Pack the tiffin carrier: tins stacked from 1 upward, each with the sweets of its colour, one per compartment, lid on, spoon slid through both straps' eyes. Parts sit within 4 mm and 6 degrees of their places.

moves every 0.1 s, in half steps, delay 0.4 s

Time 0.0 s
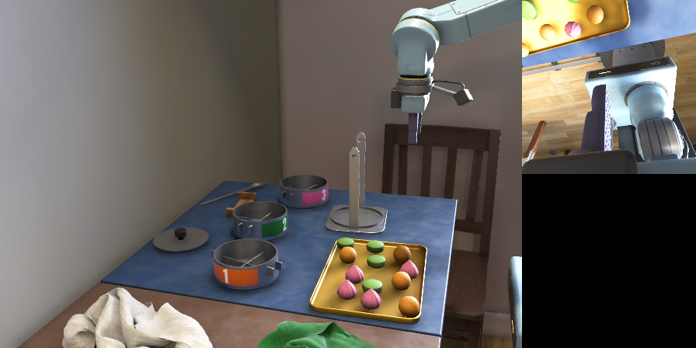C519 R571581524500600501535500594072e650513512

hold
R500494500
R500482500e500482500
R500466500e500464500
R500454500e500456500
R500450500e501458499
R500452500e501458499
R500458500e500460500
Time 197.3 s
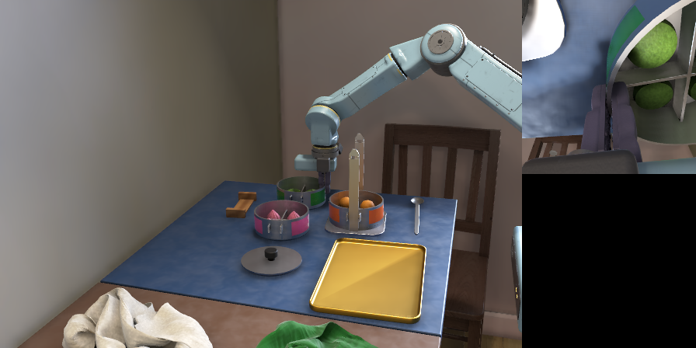C519 R537637606499600501403499524003e604545583

hold
R500492500
R503480500
R504466499
R506458497501498499500
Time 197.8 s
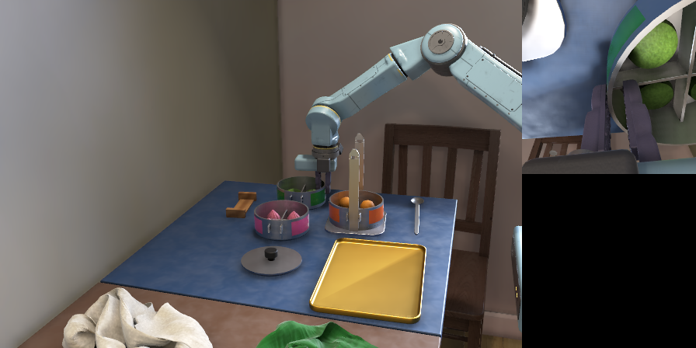C519 R537637606500600501403499525012e604545583

R511448480503492491500
R518444462507484484488
R522446452510478482500e501454459
R527456445510478482500
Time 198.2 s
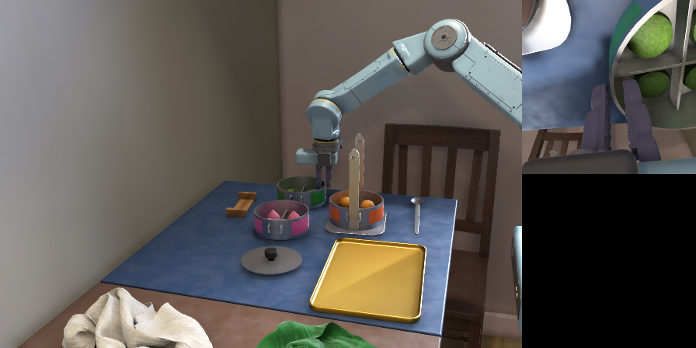C519 R538631606500600501403499524012e605542582

R529474436511476480500
R528496435510478482500
R521530450507486487500
R513558470503494494500
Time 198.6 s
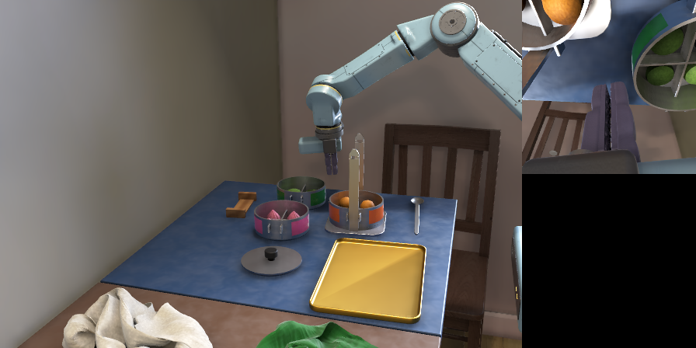C519 R542620597510599507401509512000e606533575

R506558483
R503538491
R503518500
hold
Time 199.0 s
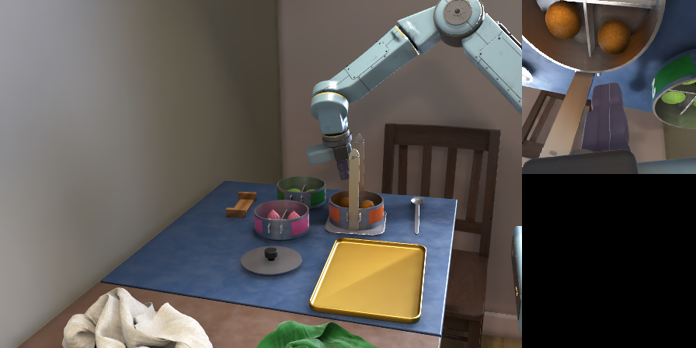C519 R547622585519597516402520500000e604527567

hold
hold
R500506500
R500514500
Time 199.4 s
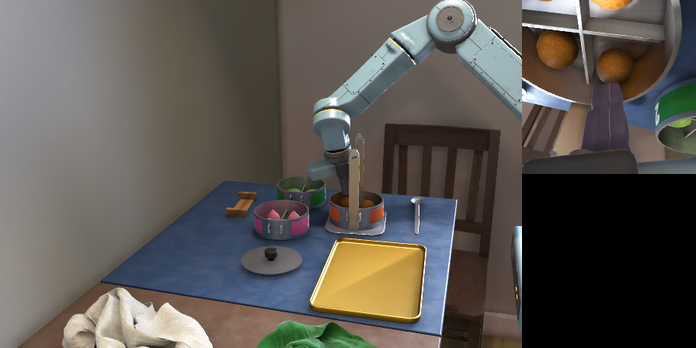C519 R547629584520597516402520499000e601530568

R500514500
R500506500
R500504494
R500504489
R500504486
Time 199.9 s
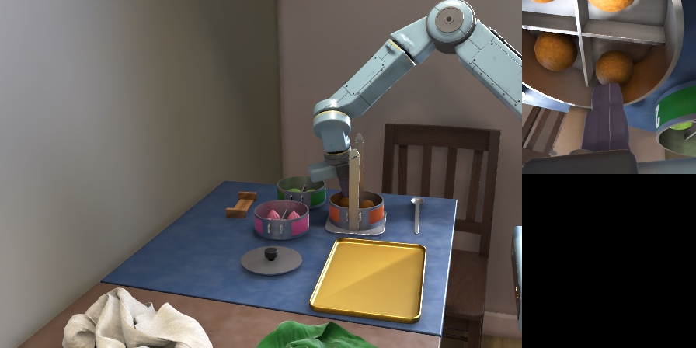C519 R547630584520597516402520499000e601531569

R500504486500500500500
R499504487
R500502489
R500500494
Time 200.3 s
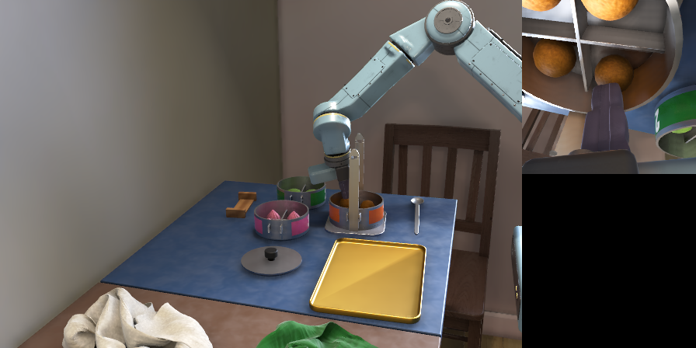C519 R547631583520597516402520499000e600531568

R500494497
R499486499
R500482500
R500488500
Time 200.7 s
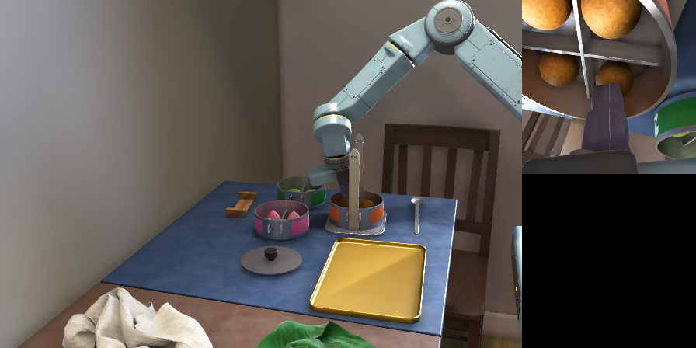C519 R547632580519597516402520499000e600531567

hold
hold
hold
hold
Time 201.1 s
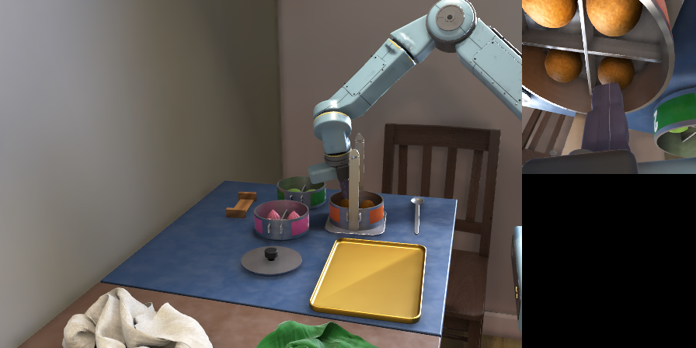C519 R547629580519597516402520499000e600530566

hold
hold
hold
hold
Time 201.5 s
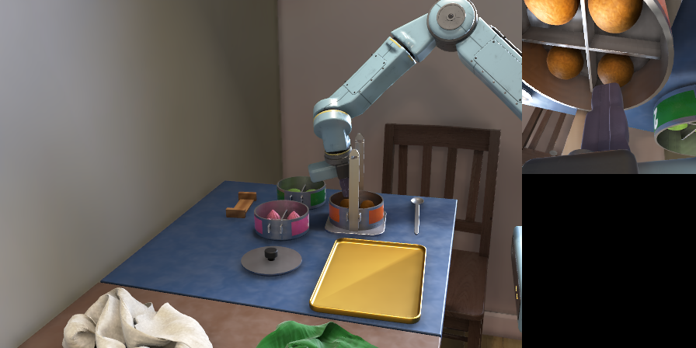C519 R547629580519597516402520499000e601529566

R499498493494496503500
R497498486487492504500
R496498479477488506500e520508528
R494498472472484506500e524514535
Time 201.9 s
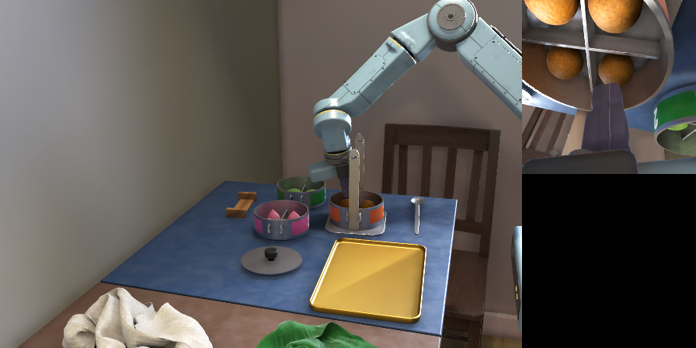C519 R547629580520597516402520499000e601529566

R496496470470482507500
R496498467469480506500
R494500469469480503500
R494502472472482500500
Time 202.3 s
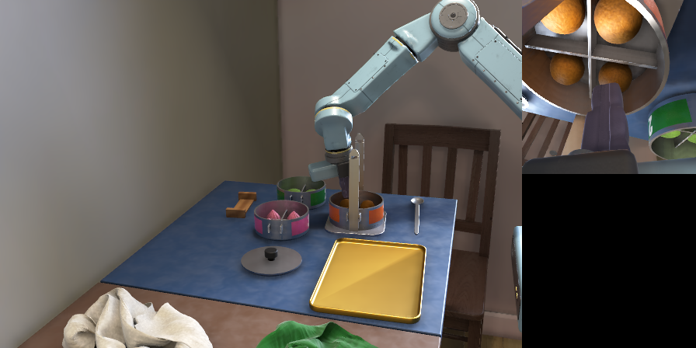C519 R546628576516598507402517492000e603530569

R498506479477486500500
R500508486482488502500
hold
R499502499497498500500
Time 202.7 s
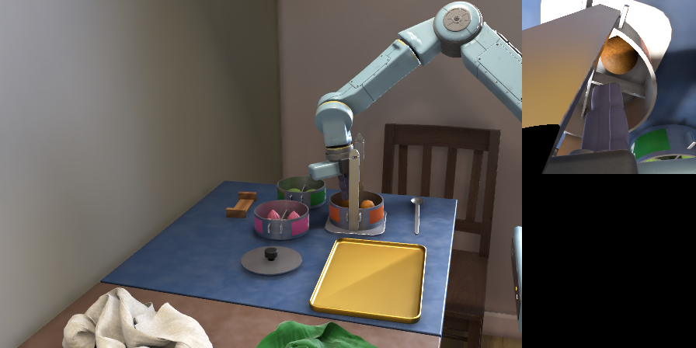C519 R545628570513598487404509474000e607534576

hold
hold
R500508500
R500516500
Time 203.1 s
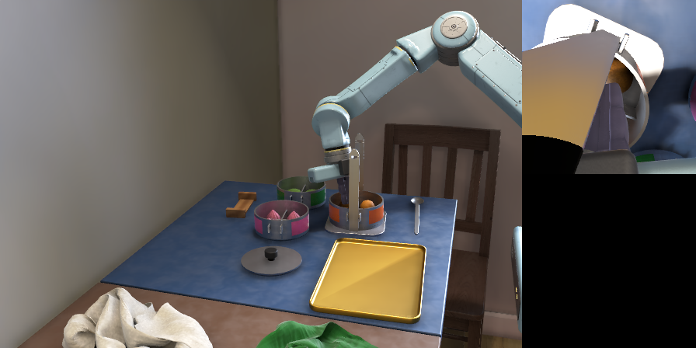C519 R545629567514596475406505465000e607538581

R500514500
R500508500
R500504506
R497504511
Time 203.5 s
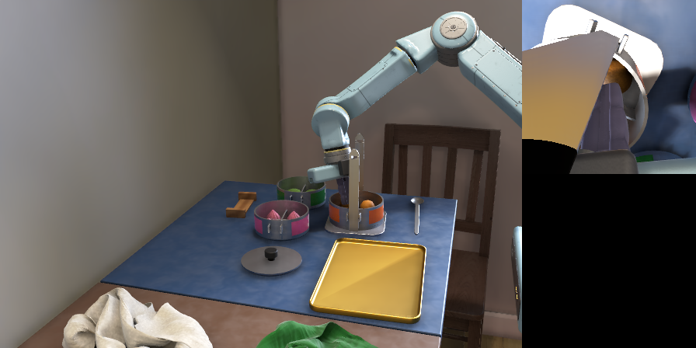C519 R545630566514596475406505465000e607539581

R497504514
R499506513
R499506513
R497504511
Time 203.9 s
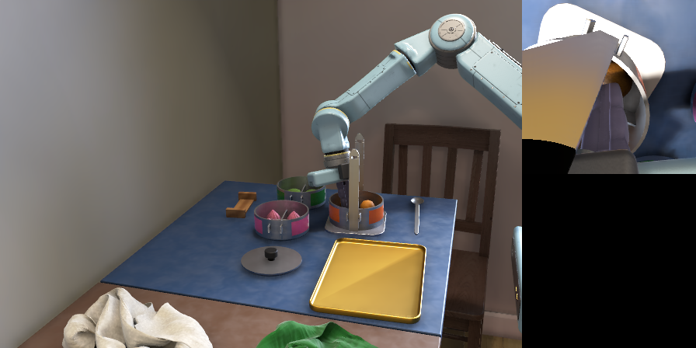C519 R545632567514596475407505465000e606540581

R499502507
R501496501
R500488500
R500480500
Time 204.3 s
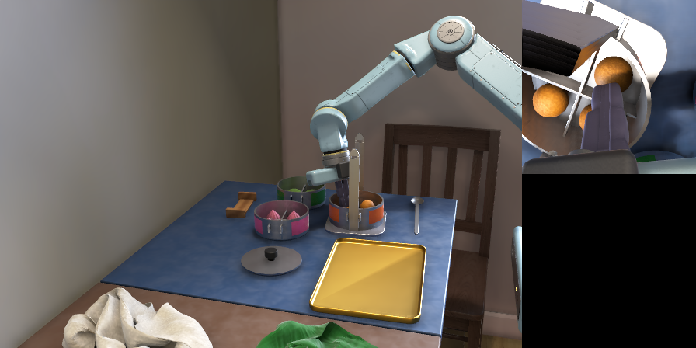C519 R544632569514596475406505465000e606541582

R500486500
hold
hold
hold
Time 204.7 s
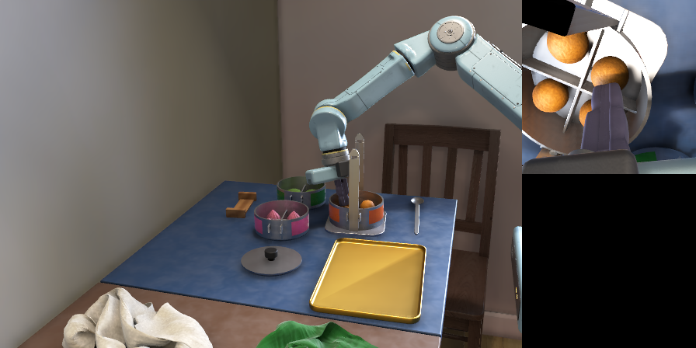C519 R544631570514596475406505465000e606541582

R500484500500504503500
R500462500500510506500
R501432501501516510500
R504412501503520511500
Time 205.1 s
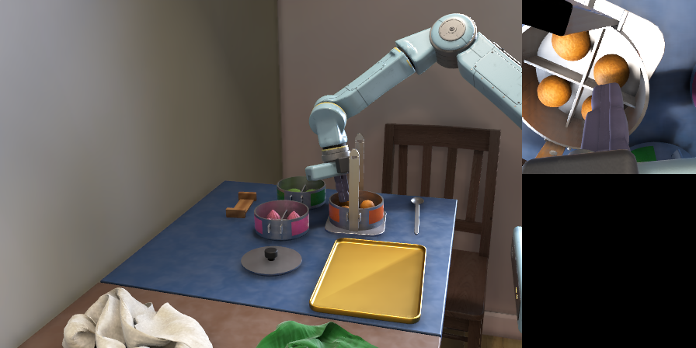C519 R544629570514596475406505465000e607540582

R518404510503522514500
R534416517503524514500e579440480
R555464527506526514500e583454490
R567518526506524514500e575470498
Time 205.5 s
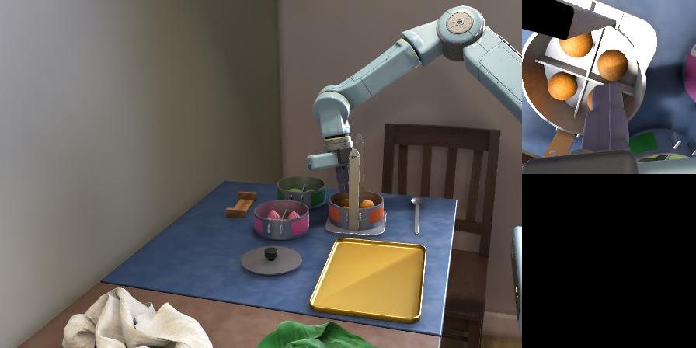C519 R544621571508596475404501472000e612534580

R550560504506524514500
R521582473506526514500
R497586449507526513500
R483570444506522511500
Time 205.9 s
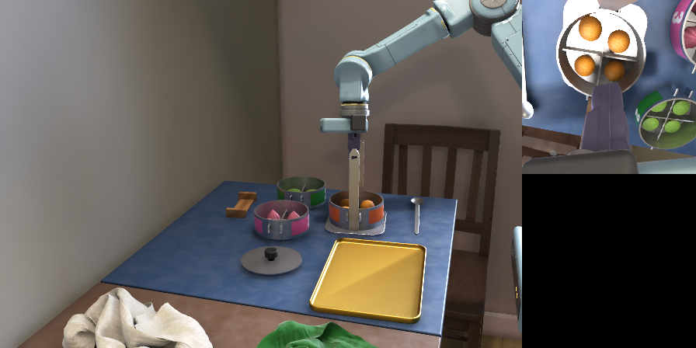C519 R552605574493597478401491489000e628521576

R479552453506518508500
R484534470504512507500
R493516487
R499504496501502501500
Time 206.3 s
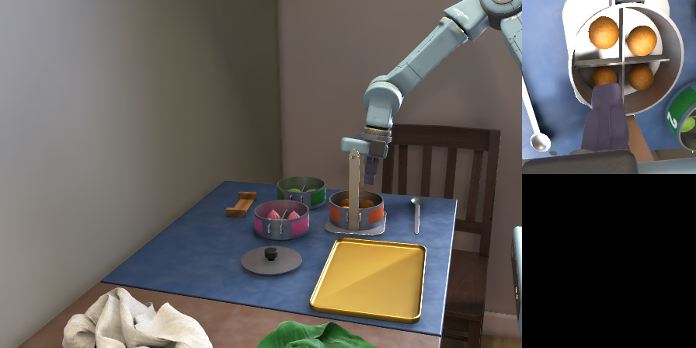C519 R558621570479597485402480508000e630519574

R500500500
hold
R499502501
R500508500
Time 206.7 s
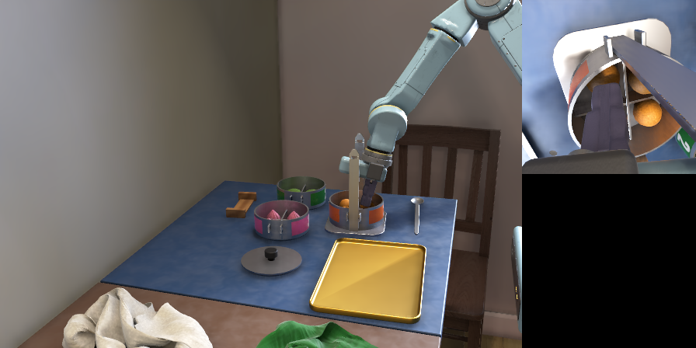C519 R554629562473596490404475516000e621519569

R500514500
R500512500
R500506503
R503504506
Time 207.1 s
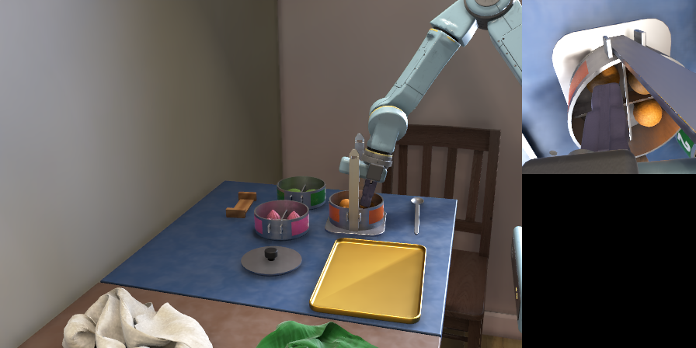C519 R554629563473596490405475516000e621519569

R504504510
R506502511
R507504513
R507504513
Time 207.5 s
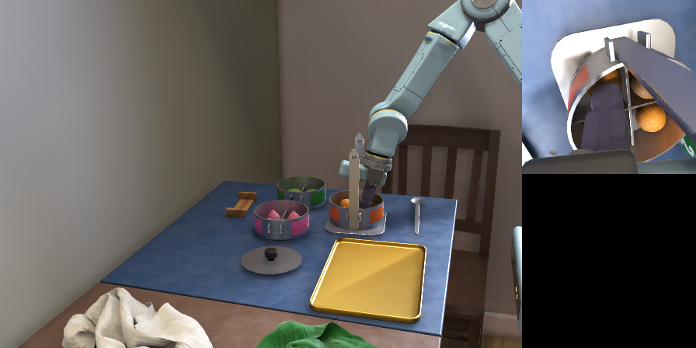C519 R554631563473596490405475516000e619520569

R506504508
R501500504
R501494501
R500486500
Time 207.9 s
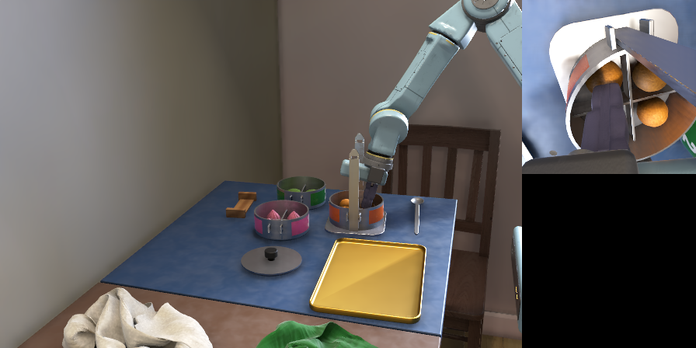C519 R556632565473596490405475516000e621520571

R500482500
R500488500
hold
R500500500
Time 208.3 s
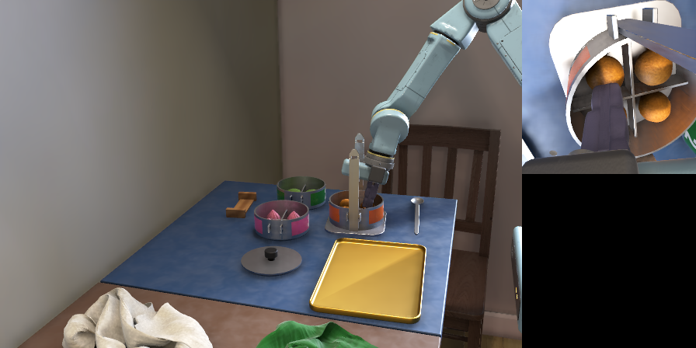C519 R556632566473596490405475516000e622520571

hold
hold
hold
hold
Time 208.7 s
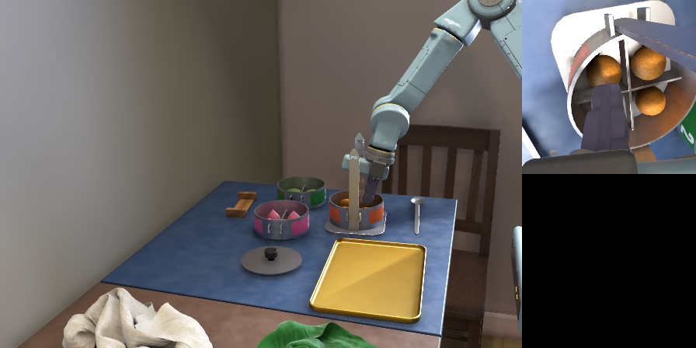C519 R556629566473596490405475516000e624519571

hold
hold
hold
hold
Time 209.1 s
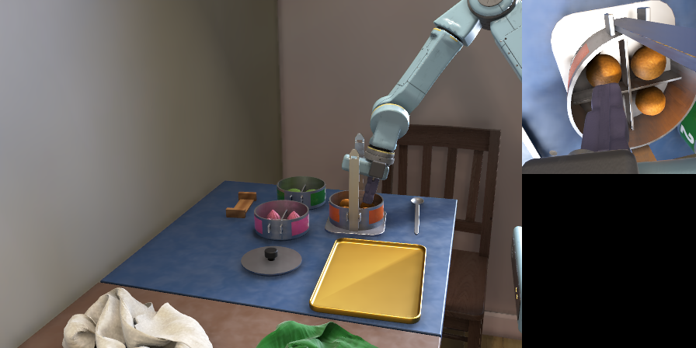C519 R556629566473596490405475516000e624519571

R506482503
R510460504
R506438503501502496500
R494422503501502493515
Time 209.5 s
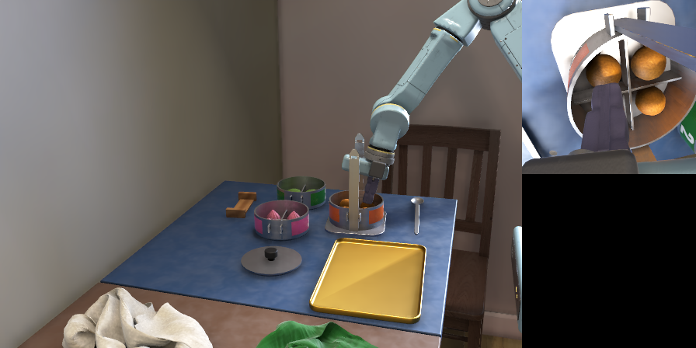C519 R556629566473596490405475516000e624519571

R480412506503502491500
R468416513504504490500
R448436522504504490500
R431456536503504489500
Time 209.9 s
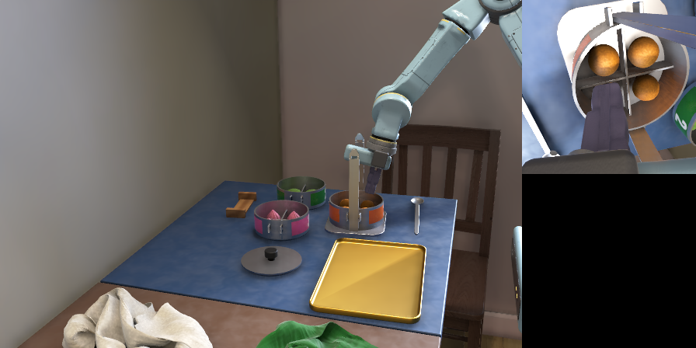C519 R558621567474596491404476517000e629515568

R431492553503504489500
R440526561504502490500
R454548570504502490500
R469560571504504490500
